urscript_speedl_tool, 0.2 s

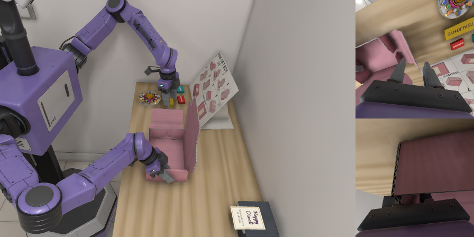R 46 809 542, 61 79 -5, -3 8 100, 24. L 31 679 847, 14 99 0, 49 -7 87, 45. Base. Camera 840, 6 68 73, 100 -10 0

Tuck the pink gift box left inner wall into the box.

speedl(in_tool([0.002, 0.000, 0.001, 0.00, 0.00, -0.01]), a=5) # right
rq_move(196) # right
speedl(in_tool([0.042, 0.126, 0.045, -0.04, -0.15, -1.12]), a=5) # left
rq_move(132) # left
set_base([0.000, 0.000, 0.00])
